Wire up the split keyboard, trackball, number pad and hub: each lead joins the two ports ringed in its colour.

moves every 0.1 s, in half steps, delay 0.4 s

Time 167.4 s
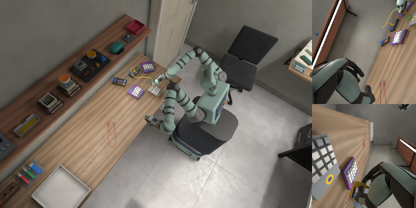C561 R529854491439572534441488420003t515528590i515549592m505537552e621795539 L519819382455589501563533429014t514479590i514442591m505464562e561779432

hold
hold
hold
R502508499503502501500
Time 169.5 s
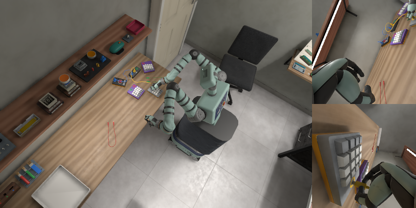C561 R529868490434566536447494415003t515528590i515549592m505537552e617806540 L519819382455589501563533429014t514479590i514442591m505464562e561779432

Rt502508496i502491495
Rt502510495i502489494
R504496500t502513494i503487492
R503494498t502514493i503486491
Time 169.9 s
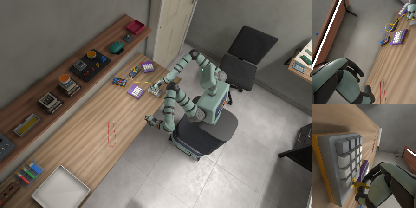C561 R529868490434567536448494415003t515528590i515549592m505537552e617806540 L519819382455589501563533429014t514479590i514442591m505464562e561779432

R503496498t501511494i502489493
R503500498t501508497i501492496m500501500
hold
Rt502509496i498491494
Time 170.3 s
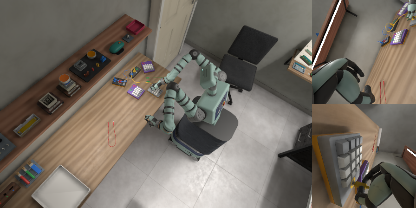C561 R529868490435567536448494415003t515528590i515548592m505537552e617806540 L519819382455589501563533429014t514479590i514442591m505464562e561779432

Rt502508496i501492495
R501498502t502510495i502491494
Rt502512494i502489493
Rt502513493i502488492
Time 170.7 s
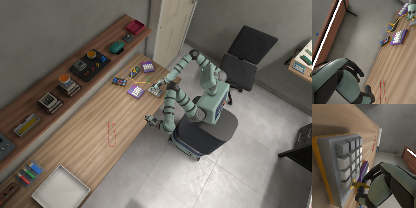C561 R529868490434567536448494415003t515528591i515548592m505538552e617806540 L519819382455589501563533429014t514479590i514442591m505464562e561779432

Rt503514493i502486491
R503496501t503516492i499485490
R504494500t503516491i500484489
Rt503515492i502486490
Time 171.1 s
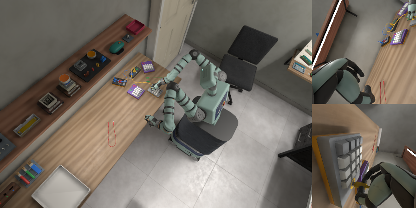C561 R529868490434567536448494415003t515528590i519548592m505538552e617806540 L519819382455589501563533429014t514479590i514442591m505464562e561779432

R503498498t502511495i502490494
Rt501508496i501492495
R503500501
hold
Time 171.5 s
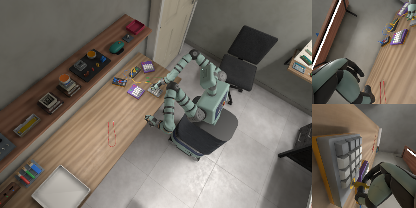C561 R529868490435567536448494415003t515528591i515548592m505538552e617805540 L519819382455589501563533429014t514479590i514442591m505464562e561779432

Rt502509496
Rt502508497
Rt502509496
Rt502511495i502490494
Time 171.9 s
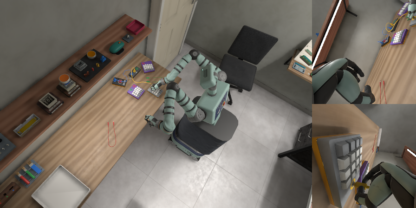C561 R529868490434567536448494415003t515528591i515548592m505538552e617806540 L519819382455589501563533429014t514479590i514442591m505464562e561779432

Rt502512494i503489493
Rt502514493i503487492
Rt502516492i503486491
Rt502517491i504485490
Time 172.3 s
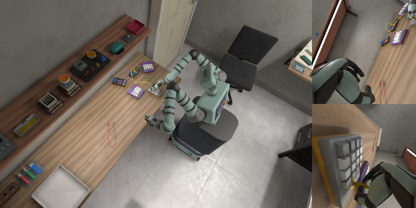C561 R529868490435567536448494415003t516527591i515548592m505538552e617806540 L519819382455589501563533429014t514479590i514442591m505464562e561779432

R501500502
R501502502
R502504503
R502506503
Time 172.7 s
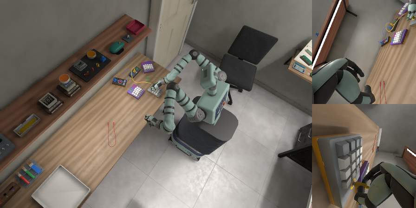C561 R529868490435567536448494415003t516527591i515548592m505538552e617806540 L519819382455589501563533429014t514479590i514442591m505464562e561779432

R500508504
R500508504
R502510503
R501510502
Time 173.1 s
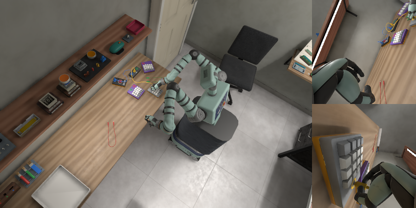C561 R529869490434567536448494415003t516528591i515548592m505538552e617806540 L519819382455589501563533429014t514479590i514442591m505464562e561779432

hold
hold
hold
R501500502t502515492i503487491
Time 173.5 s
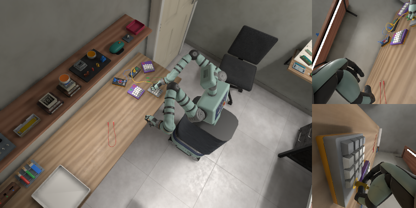C561 R529870490434566536448494415003t516528591i515548592m505538552e617807541 L519819382455589501563533429014t514479590i514442591m505464562e561779432

R503494501t501506497i501494497
Rt500499500i500501500
R503492501
Rt500498500i500502500
R503494501t500497500i500502500
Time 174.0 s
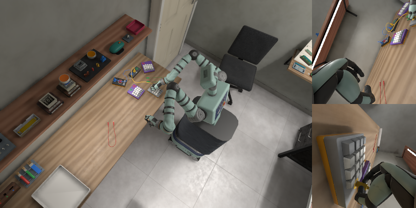C561 R529870490435567536448494415003t515528591i515548592m505538552e616807541 L519819382455589501563533429014t514479590i514442591m505464562e561779432

R508490497t499495501i499505500
R517482494t499498500i499504500m500499503
R528472487t499495501i499507500m500500505
R534462483t499498500m500500505
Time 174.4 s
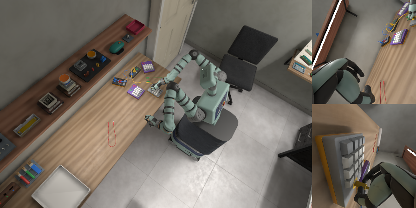C561 R529869490435567536448494415006t515526591i515550592m505538552e617807541 L519819382455589501563533429014t514479590i514442591m505464562e561779432

R536454482m500500505
R534450483m500499504
R524454490t500500499m500499504
R513462494m500499503
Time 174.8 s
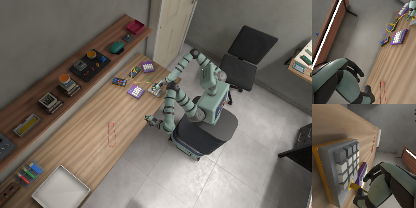C561 R533865488434566536448494415013t515522591i514556592m505538556e618804541 L519819382455589501563533429014t514479590i514442591m505464562e561778432

R506476499
hold
hold
hold
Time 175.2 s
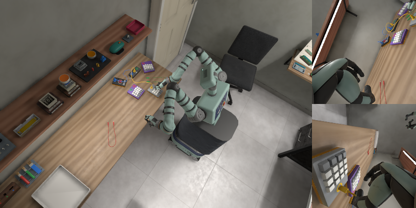C561 R539856485434566536448494415014t514521591i514558592m505537561e622795540 L519819382455589501563533429014t514479590i514442591m505464562e561778432

R503474501
R502450499
R503426498e526442477
R503414501e534426464
R503428501
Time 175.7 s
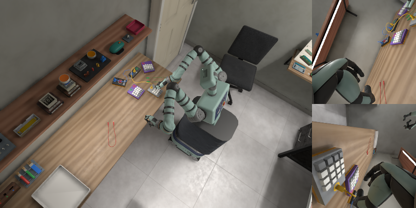C561 R539854485434567536448494415014t514521590i514558592m505536562e623792540 L519819382455589501563533429014t514479590i514442591m505464562e561779432

R503452501
R501478502
R501492502
hold
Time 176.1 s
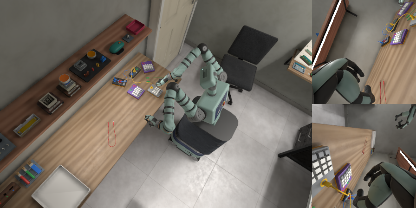C561 R539840485434567536448494415014t514521590i514558592m505536562e629780535 L519819382455589501563533429014t514479590i514442591m505464562e561779432

hold
hold
hold
B503499500
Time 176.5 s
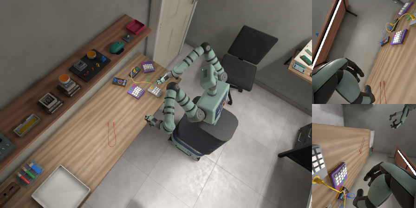C561 R539834485435567536448494415014t514521590i514558592m505536562e631776533 L519819382455589501563533429014t514479590i514442591m505464562e561779432

B514496500
B528493500
B539489500
B546487499
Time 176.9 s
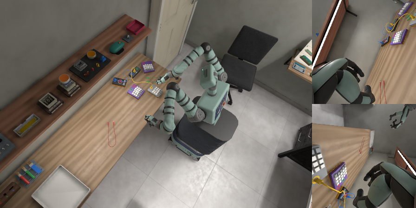C561 R539834485434567536448494415014t514521590i514558592m505536562e631776533 L519819382455589501563533429014t514479590i514442591m505464562e561779432

B549487499
B546488500
B538489500
B527492500
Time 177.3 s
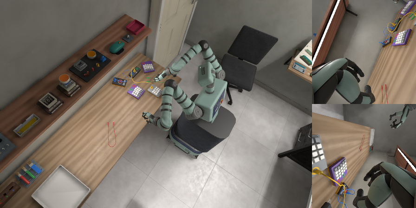C561 R532834493434566536448494415014t514521590i514558592m505536562e624776541 L512819390455589501563533429014t514479590i514442591m505464562e554779442

B513497500
hold
hold
hold
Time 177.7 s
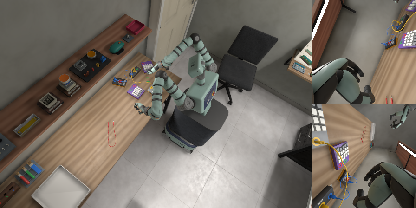C561 R518834510435567536447494415014t514521590i514558592m505536562e611776557 L498820407455589501563532429014t514479590i514442591m505464562e541778456

hold
hold
hold
hold
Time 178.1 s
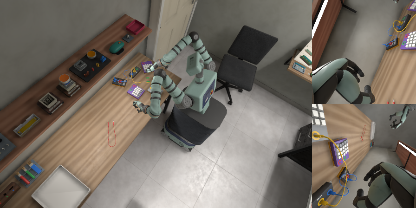C561 R517833511434566536448494415014t514521590i514558592m505536562e609775559 L497819408455589501563533429014t514479590i514442591m505464562e538778459

hold
hold
R504502502494506501500
R508506505488512503500
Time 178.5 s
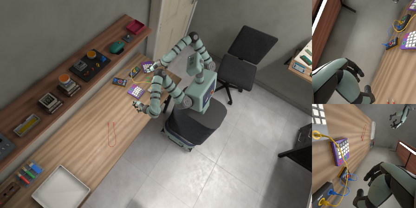C561 R516834512435567536447494415014t514521590i514558592m505536562e609776559 L496819409455589501563532429014t514479590i514442591m505464562e538779459

R510510505482518504500
R512510504477524505500
R512508504474528507500
R512508504474528507500
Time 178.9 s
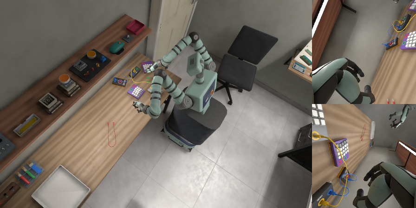C561 R516834512435567536446492416014t514521590i514558592m505536562e608776560 L496819408455589501563533429014t514479590i514442591m505464562e538779459

R512508504475526506500
R511506503475526506500
R509504504474526507500
R511504503474526507500e492504495
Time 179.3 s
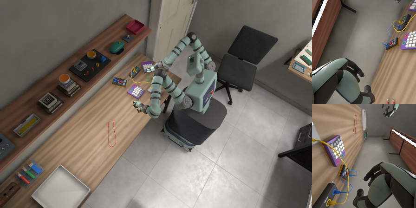C561 R518837513439571535433477429014t514521590i514558592m505536562e607782565 L496819408455589501563533429014t514479590i514442591m505464562e538779459

R511504503475526506500e501454450
R511504503475528506500e508424419
R510502505475528506500e506444430
R510500505474528507500e495482463
